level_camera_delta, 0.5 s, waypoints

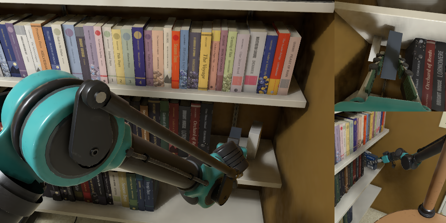R 213 622 732, 25 54 80, -95 0 30, 34. Camera 722, 0 54 84, 100 0 0

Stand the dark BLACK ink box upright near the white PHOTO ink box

R519510516501474500495
